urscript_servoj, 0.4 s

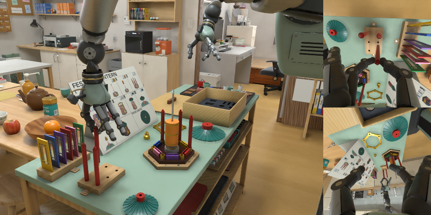R joints 124 76 -124 97 -70 32 -50, 503 -394 1127, 11 48 -87, -97 24 1, 59, tips 0 -39 145, 23 102 130, 0 37 146, -23 102 129. L joints 101 29 -123 83 -64 12 -41, 595 224 977, -1 1 -100, 100 -8 -1, 7, tips 0 14 144, 23 -89 140, 0 -11 146, -23 -89 140. Torso joints 846. Base. Camera 78 792 1310, 43 -84 -33, -89 -46 1
servoj([2.1650, 1.3240, -2.1605, 1.6964, -1.2260, 0.5620, -0.8800]) # right
rq_move(136) # right
set_thumb([0.000, -0.039, 0.145]) # right
set_index([0.023, 0.102, 0.130]) # right
set_middle([0.000, 0.037, 0.146]) # right
set_ring([-0.023, 0.102, 0.129]) # right
servoj([1.7571, 0.5048, -2.1450, 1.4455, -1.1212, 0.2148, -0.7100]) # left
rq_move(241) # left
set_thumb([0.000, 0.014, 0.144]) # left
set_index([0.023, -0.089, 0.140]) # left
set_middle([0.000, -0.011, 0.146]) # left
set_ring([-0.023, -0.089, 0.140]) # left
set_torso([0.846])
set_base([0.000, 0.000, 0.0000])

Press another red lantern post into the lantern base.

set_ring([-0.023, 0.102, 0.130]) # right
servoj([1.8064, 0.3682, -2.1502, 1.5602, -1.1107, 0.2320, -0.8639]) # left
rq_move(255) # left
set_thumb([0.000, -0.012, 0.130]) # left
set_index([0.023, -0.087, 0.141]) # left
set_middle([0.000, 0.027, 0.120]) # left
set_ring([-0.023, -0.080, 0.144]) # left
set_base([0.000, 0.000, -0.0005])
